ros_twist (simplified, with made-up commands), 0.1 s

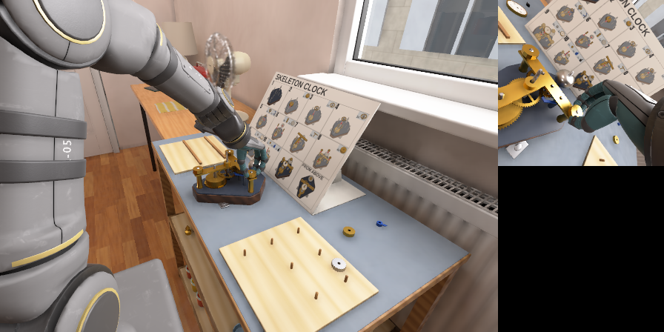R 430 293 90, 0 0 -100, 98 19 0, 17, tips 12 24 104, 20 55 105, 5 54 106. Base. Camera 158 -196 428, 41 76 -50, 88 -47 1

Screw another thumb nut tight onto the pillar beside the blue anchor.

twist: {linear: {x: 0.002, y: 0.000, z: -0.007}, angular: {x: 0.00, y: 0.00, z: -1.22}}
gripper: {position: 0.002}
thumb: {thumb_x: 0.000, thumb_y: 0.000, thumb_z: 0.000}
index: {index_x: 0.000, index_y: 0.000, index_z: 0.000}
middle: {middle_x: 0.000, middle_y: 0.000, middle_z: 0.000}
cmd_vel: {linear: {x: 0.000, y: 0.000}, angular: {z: 0.00}}
